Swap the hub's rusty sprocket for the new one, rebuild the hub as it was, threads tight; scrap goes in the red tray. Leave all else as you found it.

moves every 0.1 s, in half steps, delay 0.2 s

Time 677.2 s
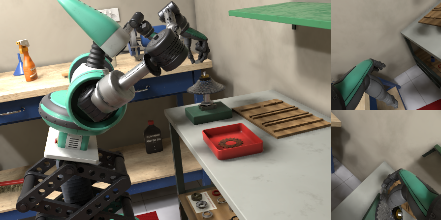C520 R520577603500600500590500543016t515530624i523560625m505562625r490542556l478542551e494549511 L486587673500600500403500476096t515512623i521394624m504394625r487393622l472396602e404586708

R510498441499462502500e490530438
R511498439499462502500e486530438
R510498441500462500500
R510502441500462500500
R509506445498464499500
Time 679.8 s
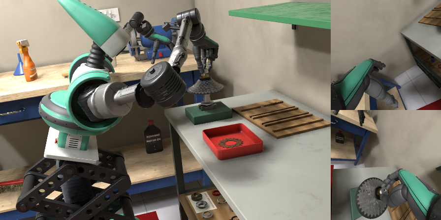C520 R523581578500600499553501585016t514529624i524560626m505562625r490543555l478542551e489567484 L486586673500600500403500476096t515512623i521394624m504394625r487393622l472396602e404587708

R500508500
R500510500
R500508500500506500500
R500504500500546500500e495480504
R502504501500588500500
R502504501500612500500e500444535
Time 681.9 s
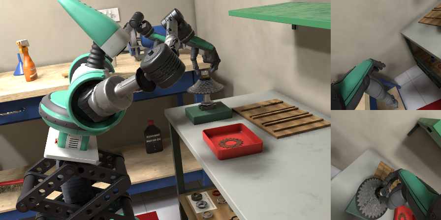C520 R525583579500600499598500520033t515522624i524571625m506570625r490541563l478539557e490556493 L485586673500600500403500476096t515512623i521394624m504394625r487393622l472396602e404587708

R535502495500482500500t499503500l501500501
R529502478501482498500t498505499
R516502465501484498500t494506499
R499504458500482500500t489503499e481512458
R476504465500482500500t488497500
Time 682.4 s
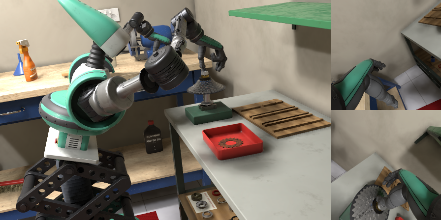C520 R532583583500600498594501535033t524522625i524571625m507571625r490540566l479539559e492559494 L485587674500600500403500476096t515512623i521394624m504394625r487393622l472396602e404587708

R460504481500480500500t491491501
R457502505500482500500t496489502
R464502525500482500500t500491502
R482504538499482502500t503496501
R500504539499482502500t504499500
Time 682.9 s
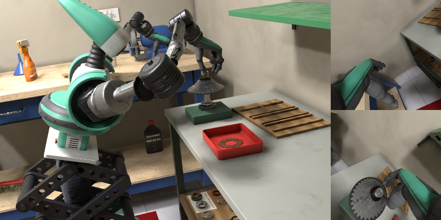C520 R527583577500600499587500549031t510524624i524571625m507571625r490540566l479539560e488562486 L486586673500600500403500476096t515512623i521394624m504394625r487393622l472396602e404587708

R518502532502482501500t505502500
R530502520503482499500t504505500
R537502501501482498500t502508499
R535504481500484500500t498510499
R520504466500484500500t493509499
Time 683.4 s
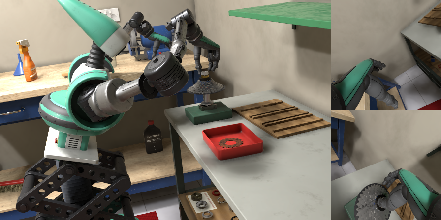C520 R527583585500600499578501562040t518515625i524571625m507571625r490540566l479539560e492562491 L485586673500600500403500476096t515512623i521394624m504394625r487393622l472396602e404587708

R505504456500482500500t490505500e481508465
R483504462500480500500t487496501e481510465
R465504472500482500500t489489502e484510472
R455506497500482500500t494485502e493504489
R459504518500482500500t499485502
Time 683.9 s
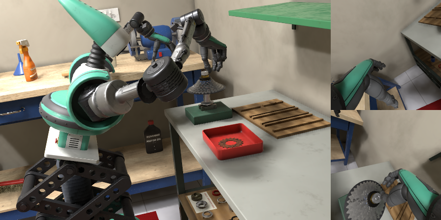C520 R530583580500600499568501573019t515537622i524571625m507571625r490540566l479539560e490565486 L486587673500600500403500476096t515512623i521394624m504394625r487393622l472396602e404587708

R473502533500482500500t504490501
R492504542499482502500t507495501
R514504536500482500500t507501501
R528504524500482500500t506505500
R536504503500482500500t502510500
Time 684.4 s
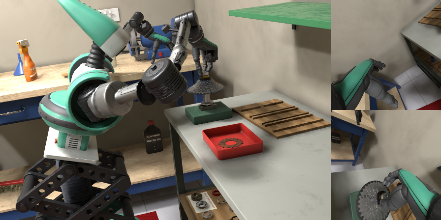C520 R523583584500600499555501583042t510514624i524571625m507571625r490540566l479539560e491565487 L485586673500600500403500476096t515512623i521394624m504394625r487393622l472396602e404587708

R537504485500482500500t497513499
R527504467500484500500t492513499
R514504457501482498500t485510499
R495504457501482498500t482501500
R475504464500480500500t482490502
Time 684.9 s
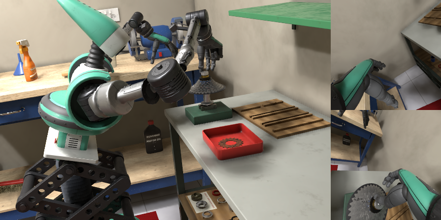C520 R528583586500600498542502591030t532526623i524571625m507571625r490540566l479539560e493567490 L485586674500600500403500476096t515512623i521394624m504394625r487393622l472396602e404587708

R461504484499480502500t485480504
R458502501499482502500t488471507e498496496
R468500516499482502500t494463508e506488510
R481502524500482500500t497460508e512492523
R506506522500482500500t501459506
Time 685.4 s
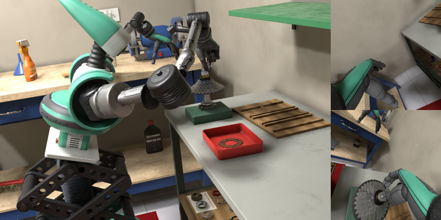C520 R524584583500600499527500596008t507548616i524571625m507571625r490540566l479539560e492569487 L486587674500600500403500476096t515512623i521394624m504394625r487393622l472396602e404587708

R525510513499484502500t505463503
R535512495499484502500t508468501
R537514477499484502500t506472500
R524512459500484500500
R510512448500482500500t497472500
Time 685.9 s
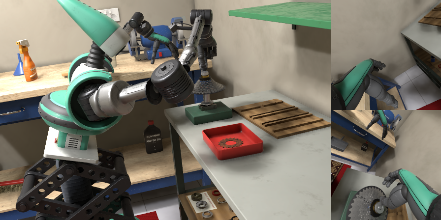C520 R524582589500600499511501599033t514523624i524571625m507571625r490540566l479539560e496569494 L485587674500600500403500476096t515512623i521394624m504394625r487393622l472396602e404586708

R491512444500482500500t493468500
R479512446497484501500t493461500
R474508461499488502500t503466499
Rt501507500
Rt502523501
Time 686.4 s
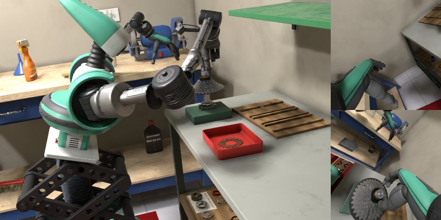C520 R525584580500600499497501600052t513503625i524571625m507571625r490540566l479539560e494572490 L486587673500600500403500476096t515512623i521394624m504394625r487393622l472396602e404587708

Rt502526501
hold
hold
hold
R501502498t500501500
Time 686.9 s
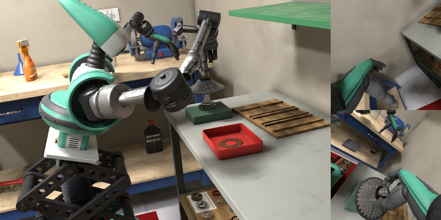C520 R523584579500600499494501600036t515520625i524571625m507571625r490540566l479539560e494572489 L486587673500600500403500476096t515512623i521394624m504394625r487393622l472396602e404587708

hold
hold
R498502499
hold
R490502506
R476502514501500498500
